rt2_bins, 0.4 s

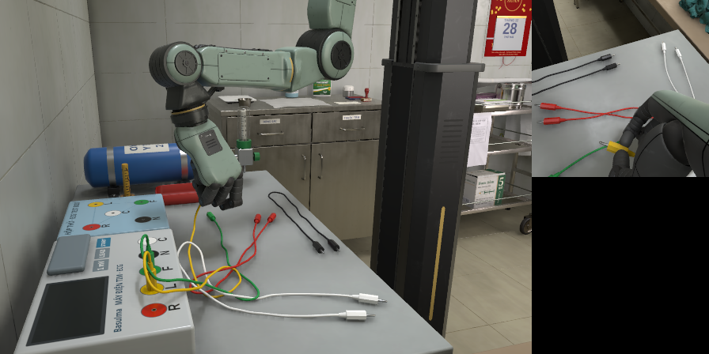R 375 151 88, 16 -47 -87, -59 66 -46, 0, tips 23 48 128, 24 73 129, 8 54 76, -14 51 68. Base. Camera 400 1000 385, -15 -95 -29, -99 15 0

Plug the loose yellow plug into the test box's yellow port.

0 132 124 141 129 77 103 255 128 128 128 128 128 128 128 128 128 128 128 128 128 128 128
